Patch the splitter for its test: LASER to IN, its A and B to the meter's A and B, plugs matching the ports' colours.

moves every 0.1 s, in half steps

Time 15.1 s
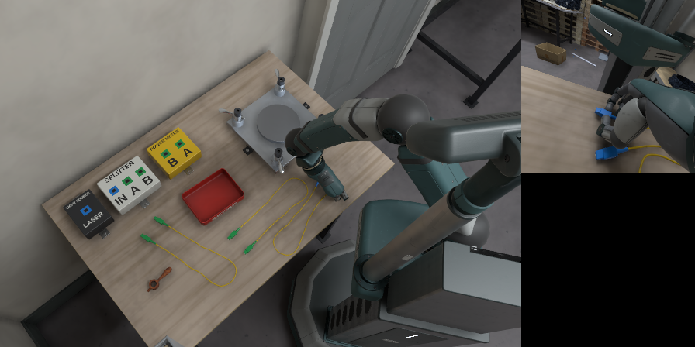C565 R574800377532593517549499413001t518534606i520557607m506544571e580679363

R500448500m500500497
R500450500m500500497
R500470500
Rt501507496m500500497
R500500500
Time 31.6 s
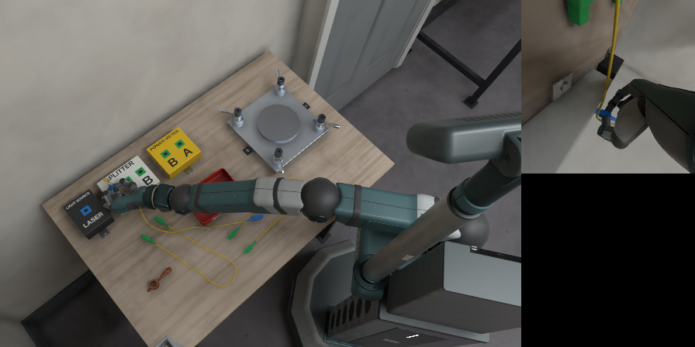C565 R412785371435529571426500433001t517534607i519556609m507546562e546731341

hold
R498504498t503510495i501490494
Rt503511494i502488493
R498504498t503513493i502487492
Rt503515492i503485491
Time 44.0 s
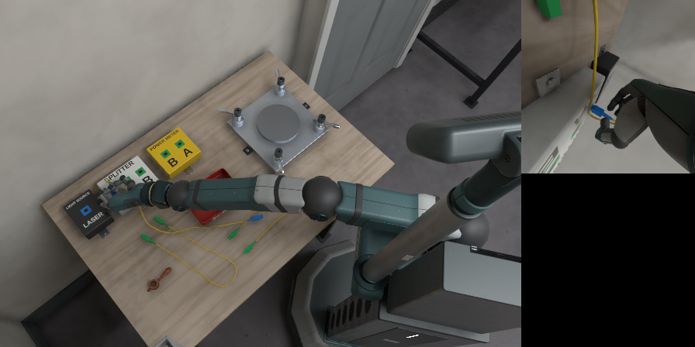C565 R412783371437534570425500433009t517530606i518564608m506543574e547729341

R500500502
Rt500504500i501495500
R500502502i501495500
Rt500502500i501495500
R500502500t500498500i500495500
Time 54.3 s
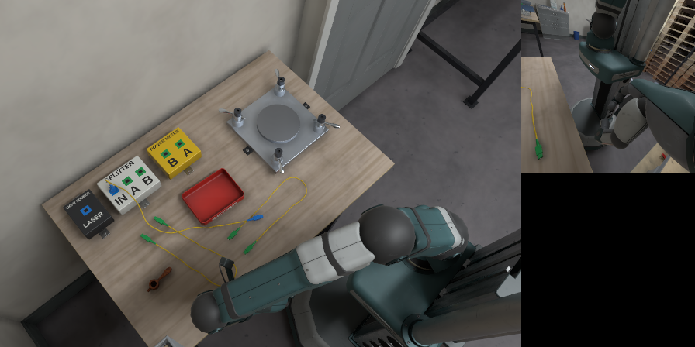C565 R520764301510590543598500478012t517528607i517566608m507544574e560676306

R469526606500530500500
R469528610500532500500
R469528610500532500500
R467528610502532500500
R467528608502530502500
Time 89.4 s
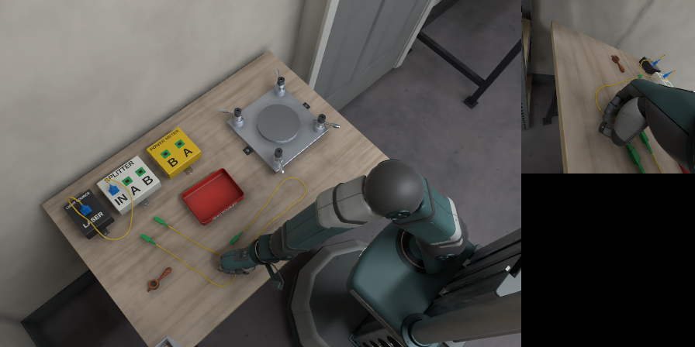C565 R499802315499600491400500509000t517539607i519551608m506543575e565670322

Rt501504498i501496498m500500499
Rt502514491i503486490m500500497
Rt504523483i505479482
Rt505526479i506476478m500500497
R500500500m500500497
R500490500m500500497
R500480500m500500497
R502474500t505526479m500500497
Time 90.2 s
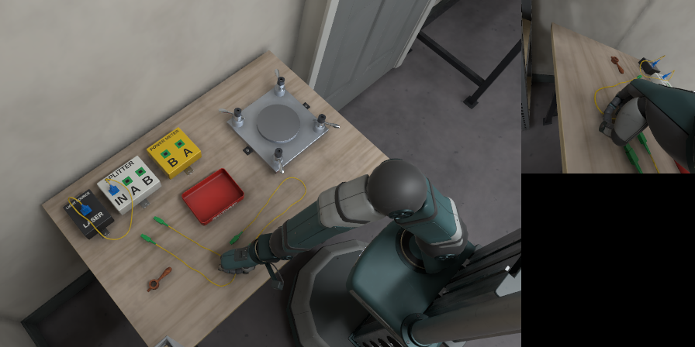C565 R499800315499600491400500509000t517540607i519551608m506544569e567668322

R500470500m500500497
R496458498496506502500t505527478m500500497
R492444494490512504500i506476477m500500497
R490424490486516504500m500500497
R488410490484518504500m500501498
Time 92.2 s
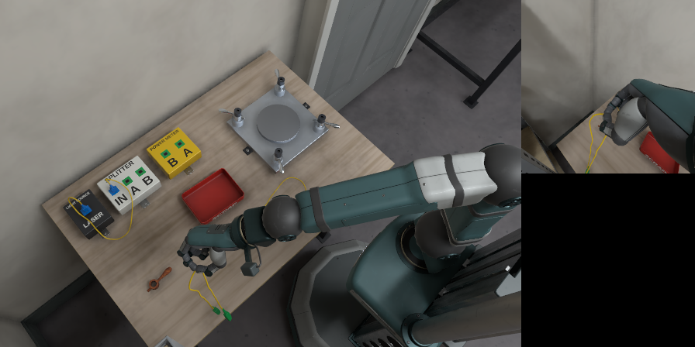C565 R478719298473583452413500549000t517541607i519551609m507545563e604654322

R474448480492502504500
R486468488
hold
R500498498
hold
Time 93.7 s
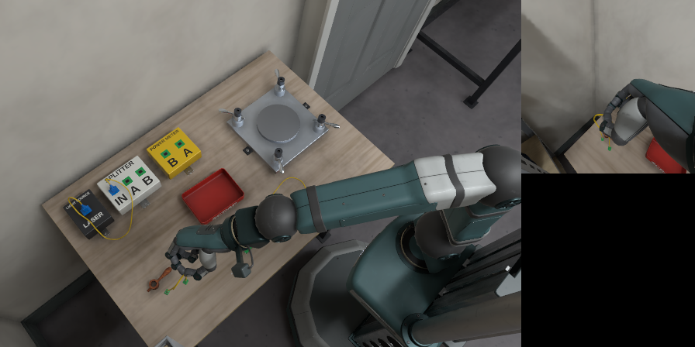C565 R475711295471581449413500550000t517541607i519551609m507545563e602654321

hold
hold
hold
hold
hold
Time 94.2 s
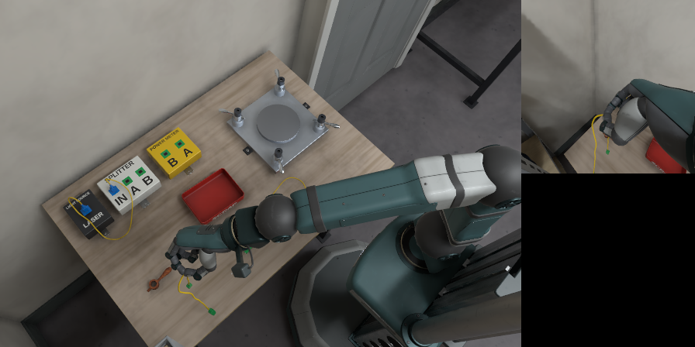C565 R475711295471581449413500550000t517541607i519551609m507545563e602654321

hold
hold
hold
hold
hold
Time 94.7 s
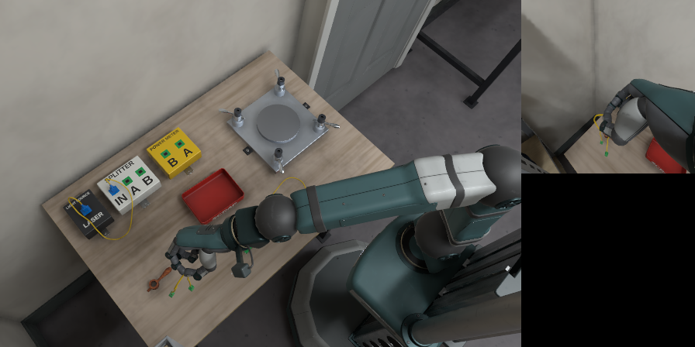C565 R475711295471581449413500550000t517541607i519551609m507545563e602654321

hold
hold
hold
hold
hold
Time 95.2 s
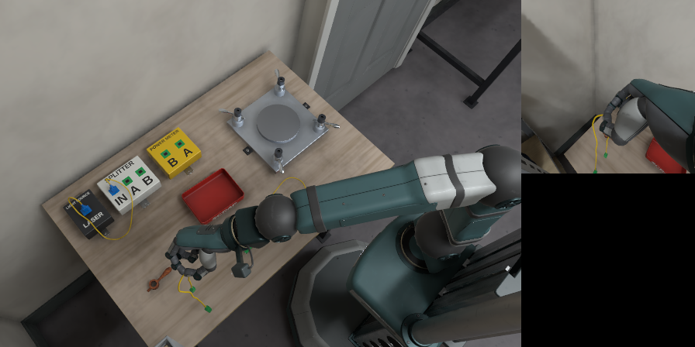C565 R475711295471581449413500550000t517541607i519551609m507545563e602654321

hold
hold
hold
hold
hold
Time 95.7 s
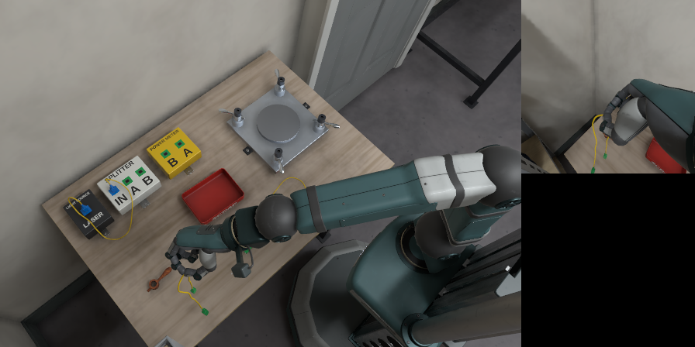C565 R475711295471581449413500550000t517541607i519551609m507545563e602654321

hold
hold
hold
hold
hold
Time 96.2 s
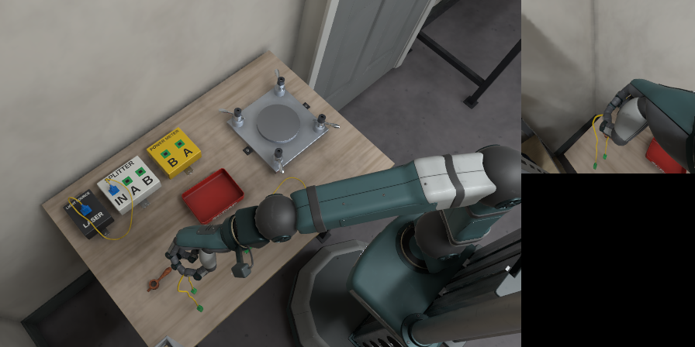C565 R475711295471581449413500550000t517541607i519551609m507545563e602654321

hold
hold
hold
hold
hold
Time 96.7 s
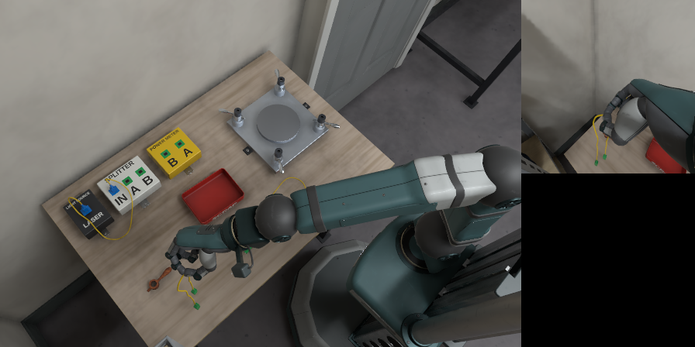C565 R475711295471581449413500550000t517541607i519551609m507545563e602654321

hold
hold
hold
hold
hold
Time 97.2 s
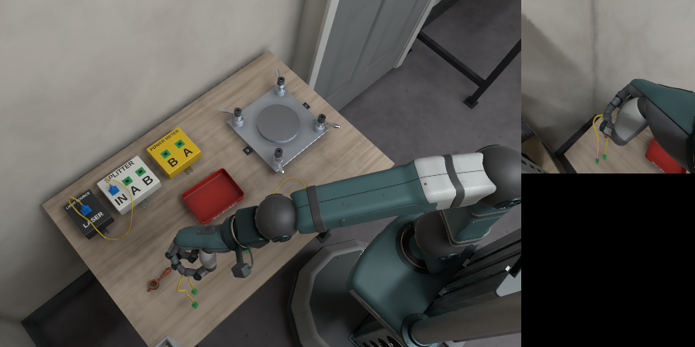C565 R475711295471581449413500550000t517541607i519551609m507545563e602654321

hold
hold
hold
hold
hold
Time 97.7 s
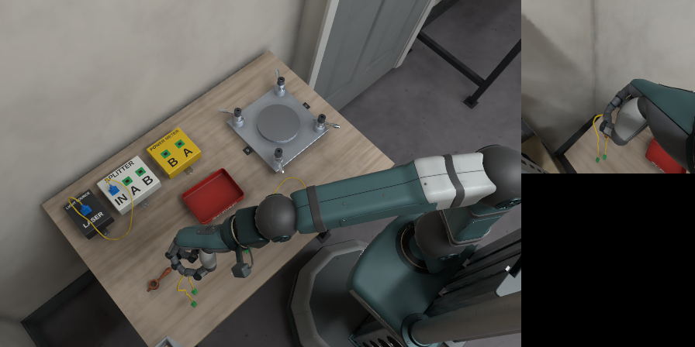C565 R475711295471581449413500550000t517541607i519551609m507545563e602654321

hold
hold
hold
R490512500
R482526498
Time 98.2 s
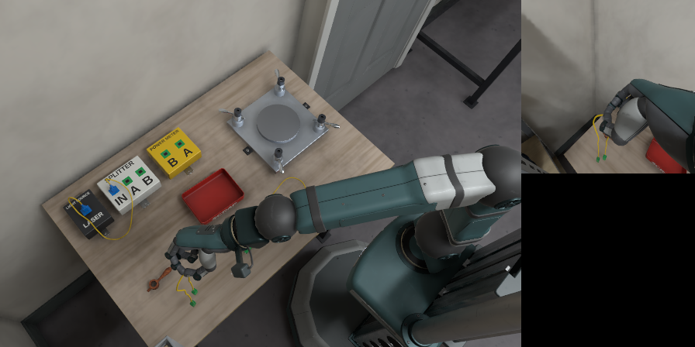C565 R474712295471581449413500550000t517541607i519551609m507545563e601654321

R476532496
R478530494
R480528496
R478530496
R478530496
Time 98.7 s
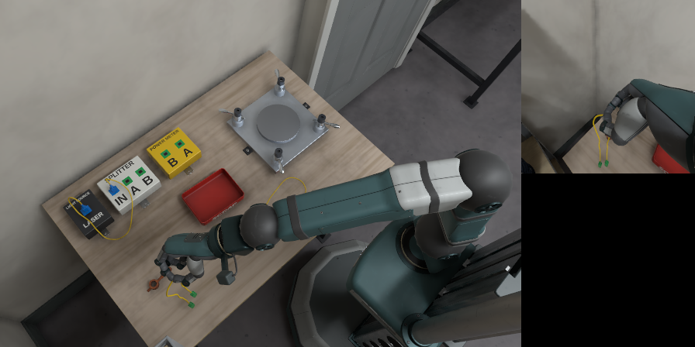C565 R468721294471581449413500550000t517541607i519551609m507545563e594656320

R478530496
R480528496
R482528498
R498520502
R518514506
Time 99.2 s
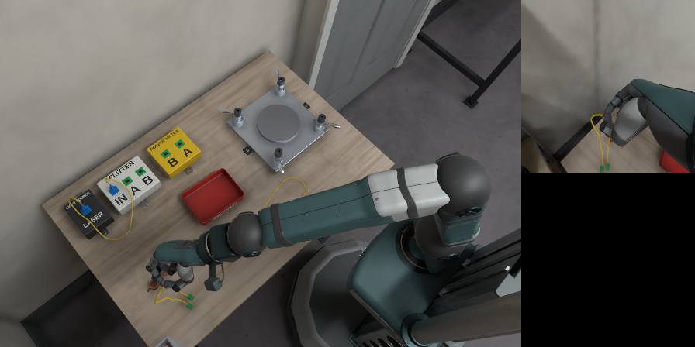C565 R463728293471581449413500550000t517541607i519551609m507545563e588658319

R534510508
R540514510
R540514512500502500500
R538514512
R534512508
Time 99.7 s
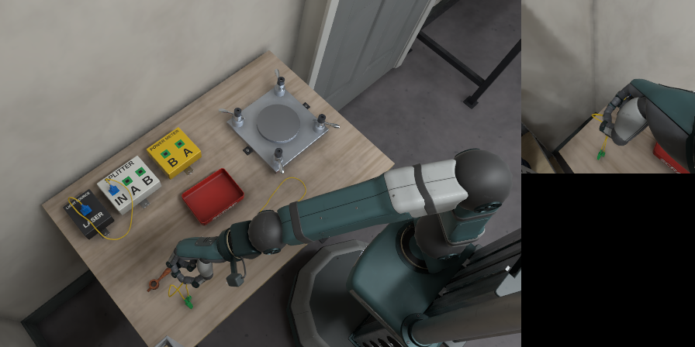C565 R473732296470581449414500551000t517541607i519551609m507545563e595655321

R528512510
R524522526500504500500
R524532544500508500500
R521540554500512500500
R517544558500512500500
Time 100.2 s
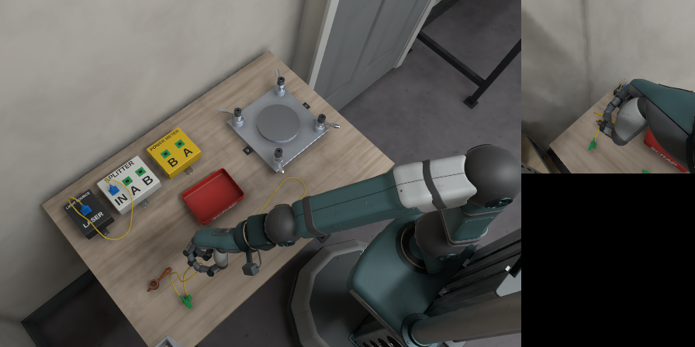C565 R480738304467581451417500555000t517541607i519551609m507545563e599654322

R509550560500512500500
R503556562500512498500
R493564564500514498500
R483570566500514500500
R475572564500512500500
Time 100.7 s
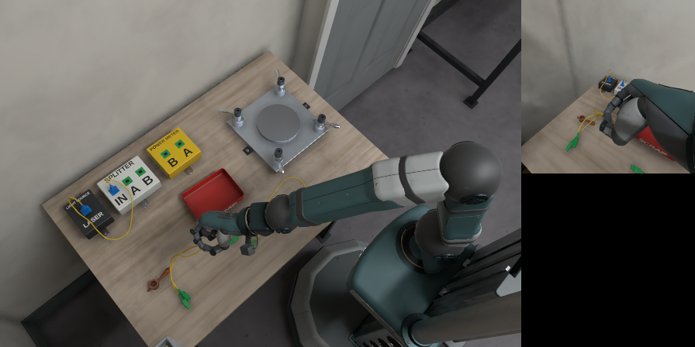C565 R479754320462581455424500565000t517541607i519551609m507545563e590657324

R469572562502512500500
R467570558500510500500
R463568556500510500500
R461564550500508502500
R462562548500508502500
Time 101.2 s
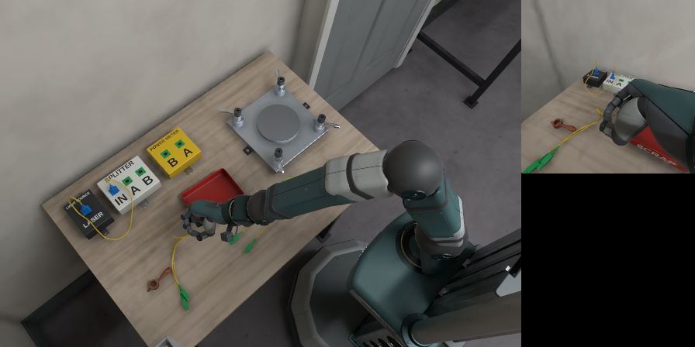C565 R470773334458581459430500572000t517541607i519551609m507545563e571666329

R460560544500506500500
R456558542500506500500
R454558540500506500500
R456558540
R456556538502504502500
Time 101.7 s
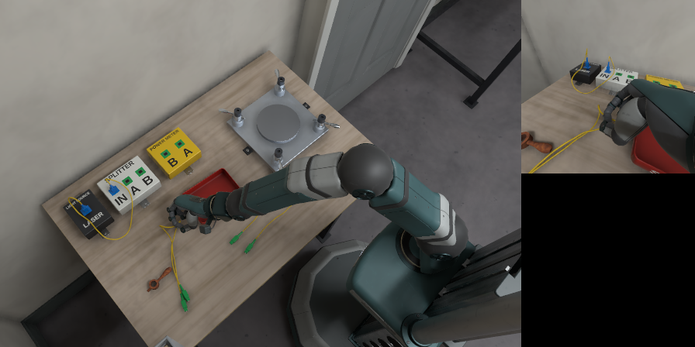C565 R458789344456581461434501575000t517541607i519551609m507545563e556679335

R460550536500504502500t505526478
R476532524t503518486i504484485m500499503
R492510510t501503496i500501495m500498507
Rt500489499i498514499m500499507
Rt500486501i498515500
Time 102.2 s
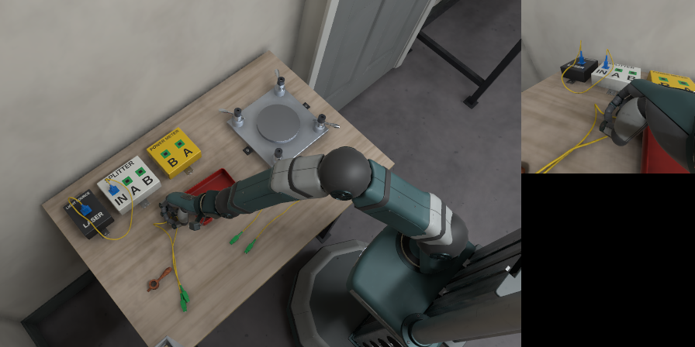C565 R452796349455581462436500576000t518540605i519554606m507543568e550687337

R500500502500500500500t500484502i498514502m500500502
Rt500489501i499505501m500500502
Rm500500504
Rt500501500i500499500
Rt500503500
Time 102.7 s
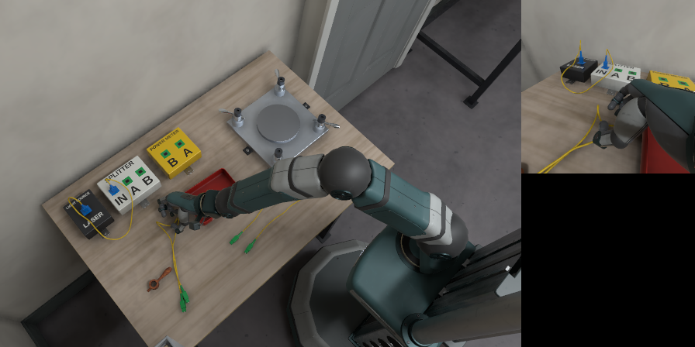C565 R452796349455581462436500577016t518524607i517567608m507543573e550687338

R500496500t500504500
R500478500
R502458500
R502448500
R500450500
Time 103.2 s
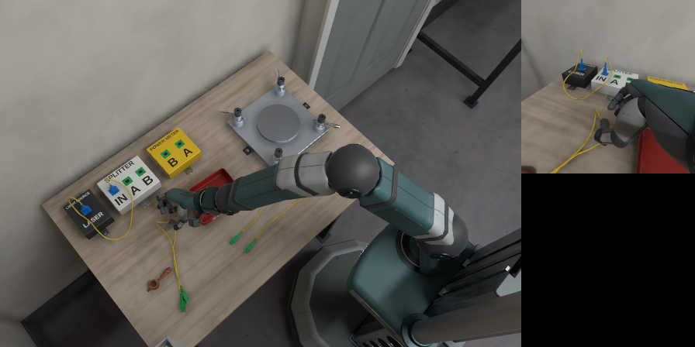C565 R452789349455581462436500577012t518528607i517566608m507543574e553682337

R500470500
hold
R500498500
hold
hold
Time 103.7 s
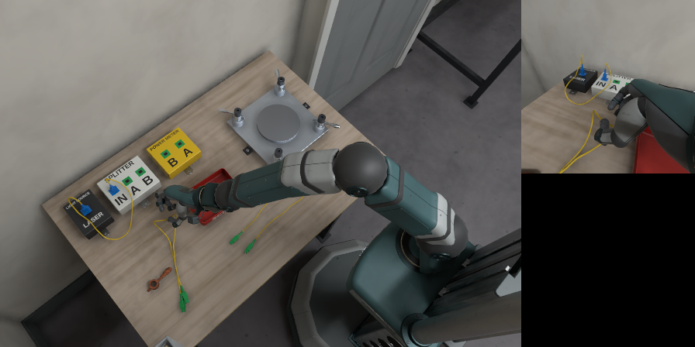C565 R452785349455581462436500577012t518528607i517566608m507543574e555680336

hold
hold
hold
R518486492510490492500
R538470484518478482500
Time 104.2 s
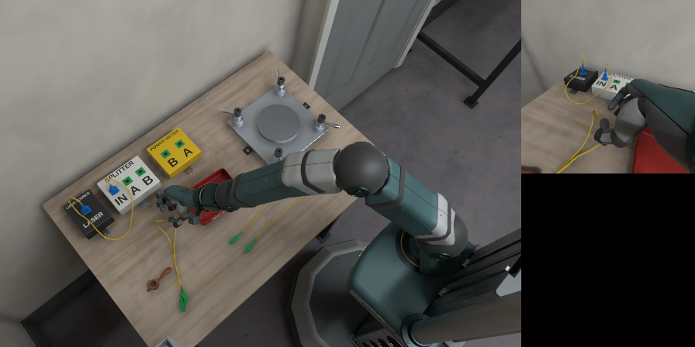C565 R453784349458583463433499575012t518528607i517566608m507543574e557679336

R556456477526468474500
R566452473528462470500
R570450471530458468500
R570448471528454468500
R568450469526452468500
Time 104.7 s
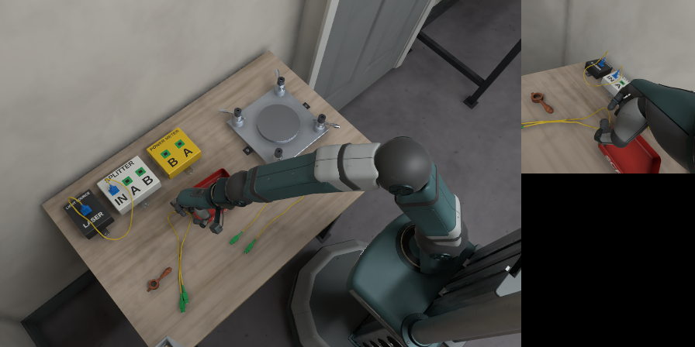C565 R472772343491597478412503547012t518528607i517566608m507543574e571666332

R566454469524452470500
R558460473520456474500
R546468478514466478500
R526482488508480486500
R508492494
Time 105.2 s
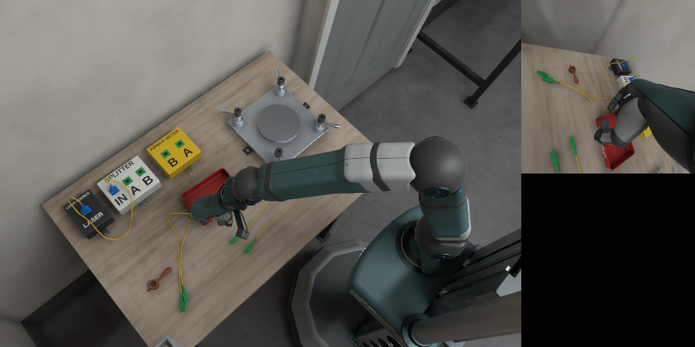C565 R486763338516599495403516517012t518528607i517566608m507543574e581660328

hold
R500500500500500500500
hold
B499500501
B492500501
B479500500
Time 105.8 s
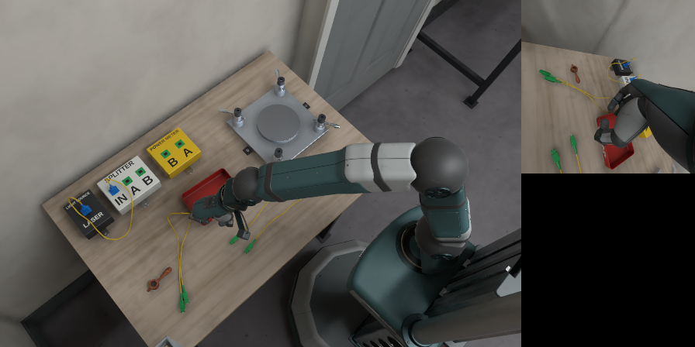C565 R487763337516599495403517516012t518528607i517566608m507543574e582660328

B465500500
B453500500
B444500501
B440500501
B441500501
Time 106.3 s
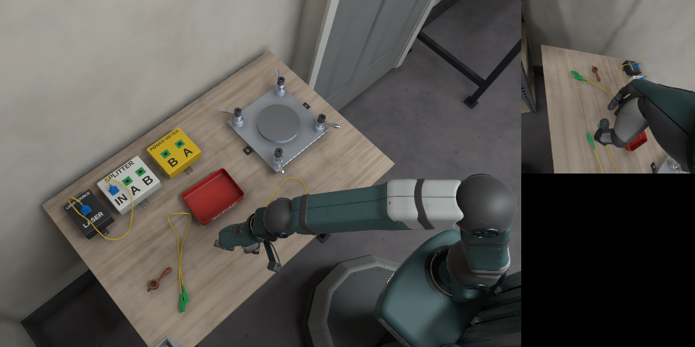C565 R504763318516599496403517516012t518528607i517566608m507543574e599660309

B446500500
B454500500
B466500500
B481500501
B494500498
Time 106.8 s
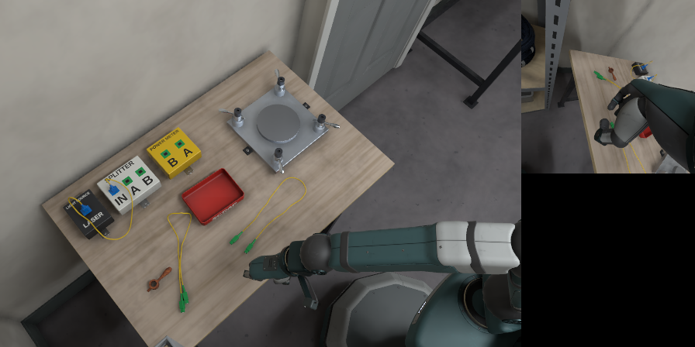C565 R520762302516599496403516516012t518528607i517566608m507543574e614660293

B500500490
B501500476
B501500463
B500500452
R500500502 B500500442
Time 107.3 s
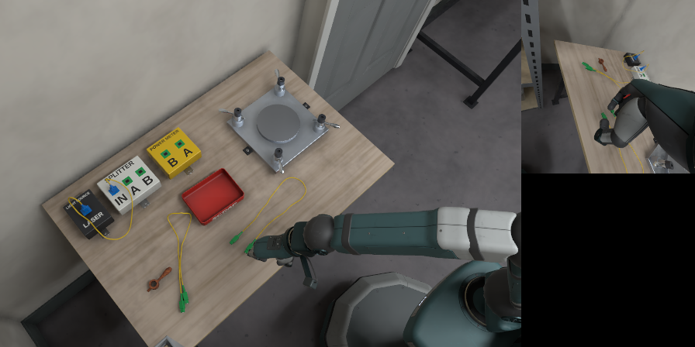C565 R522763316516599494405517526012t518528607i517566608m507543574e616660298

B500500433
R502500502 B500500428
B500500425
B500500423
B500500423
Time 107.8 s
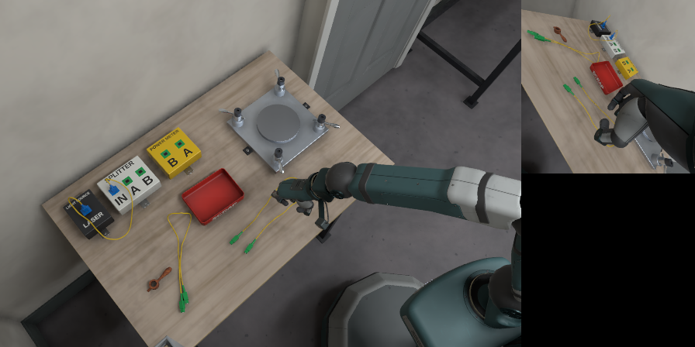C565 R538763352514599490415517550012t518528607i517566608m507543574e623660309

B500500427
B500500433
B500500441
B500500450
B500500461
